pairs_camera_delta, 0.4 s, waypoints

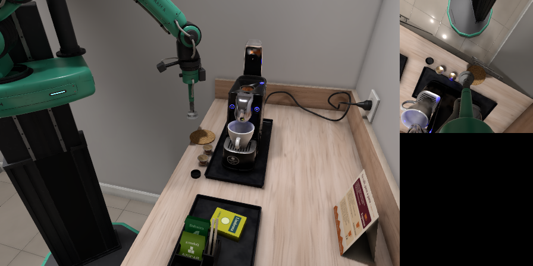R -26 -58 929, 3 84 54, -30 -51 81, 40. Camera 583, -3 -84 -55

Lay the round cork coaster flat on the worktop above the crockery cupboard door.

position x=+31 y=+20 z=+74 rotation rx=+0.3 ry=-0.2 rz=-0.7
